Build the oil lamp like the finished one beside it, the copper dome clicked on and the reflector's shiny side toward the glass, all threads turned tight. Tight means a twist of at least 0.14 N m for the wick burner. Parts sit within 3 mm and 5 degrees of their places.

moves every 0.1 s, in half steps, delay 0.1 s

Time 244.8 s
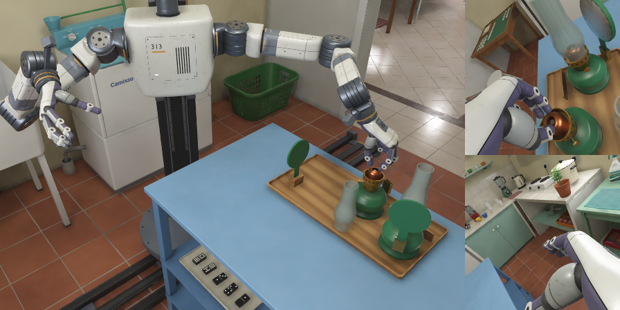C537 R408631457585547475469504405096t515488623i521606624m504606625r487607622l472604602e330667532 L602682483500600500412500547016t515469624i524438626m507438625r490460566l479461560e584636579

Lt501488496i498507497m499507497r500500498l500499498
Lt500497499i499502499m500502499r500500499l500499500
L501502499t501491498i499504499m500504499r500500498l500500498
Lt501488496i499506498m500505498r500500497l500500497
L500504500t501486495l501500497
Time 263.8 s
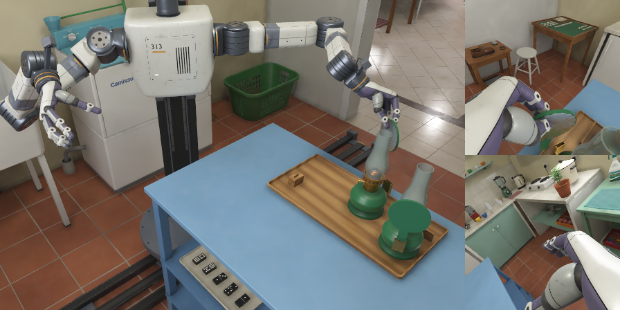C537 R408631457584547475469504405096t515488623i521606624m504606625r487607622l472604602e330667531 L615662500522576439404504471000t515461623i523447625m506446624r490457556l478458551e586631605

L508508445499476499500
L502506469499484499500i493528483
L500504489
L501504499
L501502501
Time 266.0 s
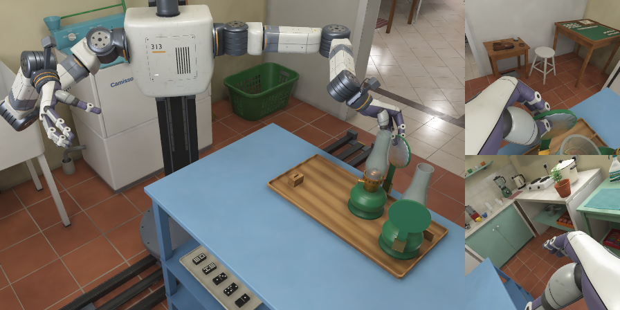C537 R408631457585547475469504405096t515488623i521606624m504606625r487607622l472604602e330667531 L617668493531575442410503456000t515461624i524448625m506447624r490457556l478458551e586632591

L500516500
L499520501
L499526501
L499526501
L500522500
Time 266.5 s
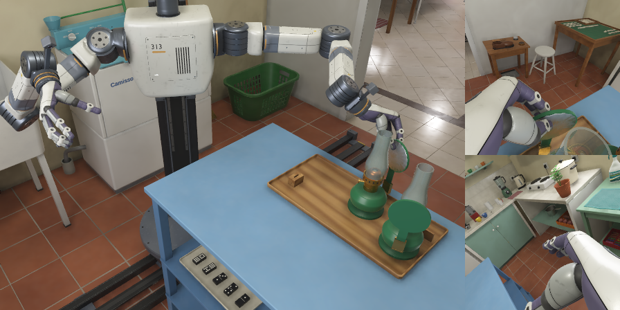C537 R408631457585547475469504405096t515488623i521606624m504606625r487607622l472604602e330667531 L616673493531575442410503456000t515461624i524448625m506447624r490457556l478458551e586633591

L500514500
hold
L500502500
hold
hold
Lt505473488i496516492m499513493
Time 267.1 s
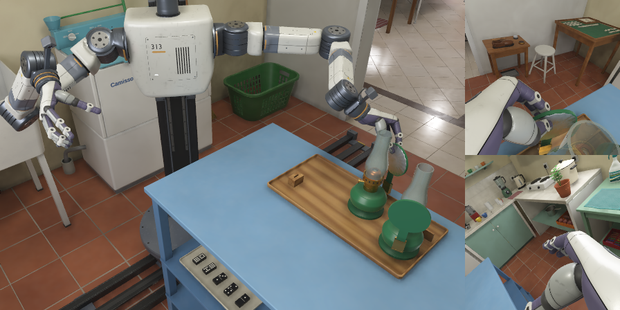C537 R408631457585547475470504405096t515488623i521606624m504606625r487607622l472604602e330667531 L616675493531575442410503456000t515461624i524448625m506447624r490457556l478458551e586633591

Lt499500500i500501500m500501500
Lt500502500i501498500m500498500
L500498500t500503499i502496500m498496500
Lt500508499i501489499m500490499r500501502l500501501
Lt500509500i500488499m499490500r501503503l501502505
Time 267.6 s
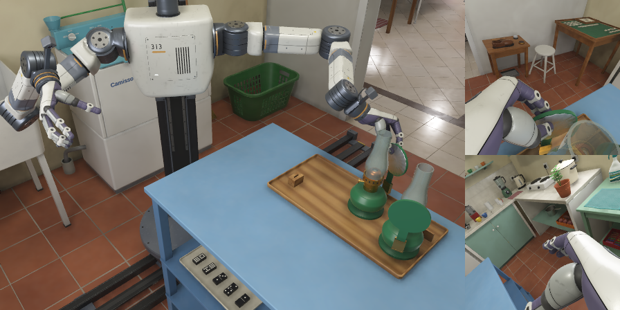C537 R408631457585547475469504405096t515488623i521606624m504606625r487607622l472604602e330667531 L616675493531575442410503456006t515465624i524444625m507444625r490457556l478458551e586633591

Lt500505501i500492500m499493501r500502506l500501504
Li500498501m499498501r500501504l501502504
Ll501501504
L500498503i500501500r500500502l501501504
L497494506r500500502l500499503
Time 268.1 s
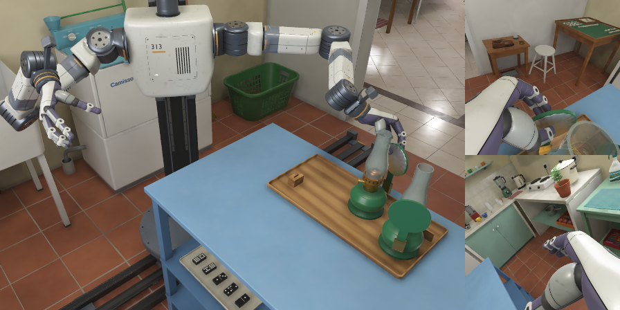C537 R408631457585547475469504405096t515488623i521606624m504606625r487607622l472604602e330667531 L616675493531575442410503456021t516471624i524436626m506436625r490460562l479461558e586633591

L495488511r500500502l500500502
L491480516r500500502
L488470524r500500502
L484460532r500500502
L481452537
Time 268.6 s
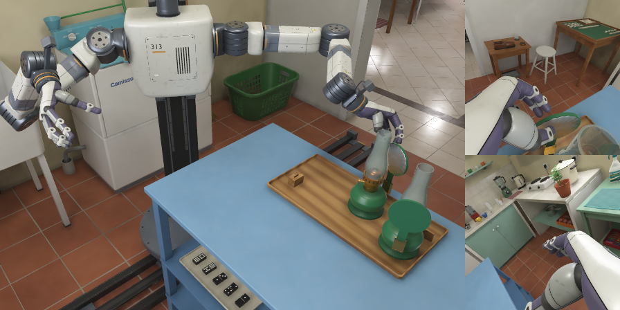C537 R408631457585547475470504405096t515488623i521606624m504606625r487607622l472604602e330667531 L614669497531575442410503456020t516471624i524436625m506436625r490460565l478461560e586632596

L477446542
L476440546
L473434549
L473432552
L477442545
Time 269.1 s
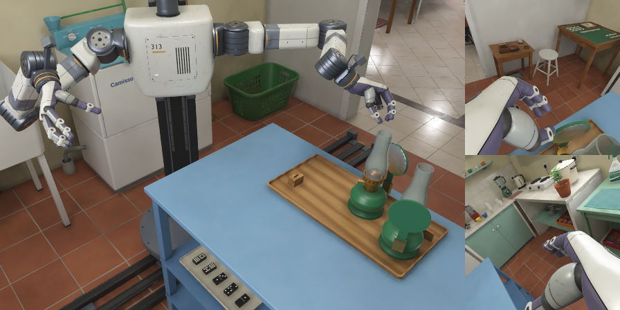C537 R408631457585547475470504405096t515488623i521606624m504606625r487607622l472604602e330667531 L608653509531575442410503456020t516471624i524436625m506436625r490460566l478461560e586631606

L484460532
L491476519
hold
hold
hold
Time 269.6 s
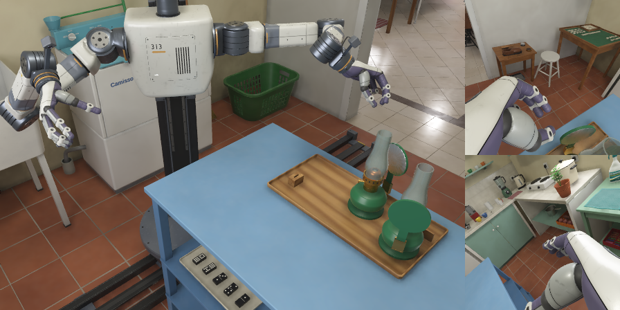C537 R408631457585547475470504405096t515488623i521606624m504606625r487607622l472604602e330667531 L605647514531575442410503456020t516471624i524436625m506436625r490460566l478461560e586631609

hold
hold
hold
hold
hold
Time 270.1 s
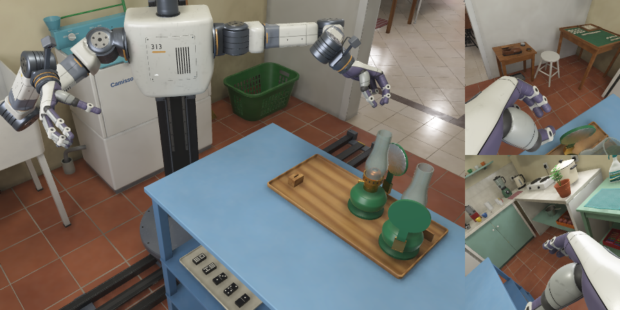C537 R408631457585547475470504405096t515488623i521606624m504606625r487607622l472604602e330667531 L605648514531575442410503456020t516471624i524436625m506436625r490460566l478461560e586631609

hold
hold
hold
hold
hold
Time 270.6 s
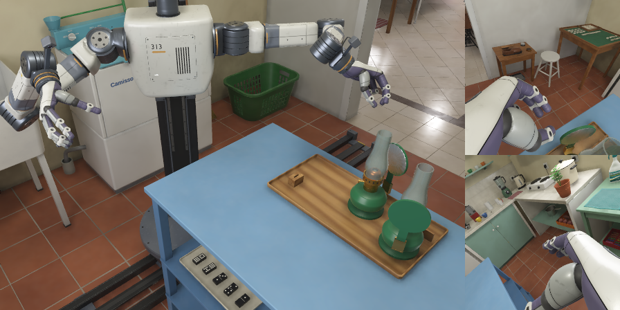C537 R408631457585547475470504405096t515488623i521606624m504606625r487607622l472604602e330667531 L605648514531575442410503456020t516471624i524436625m506436625r490460566l478461560e586631609

done
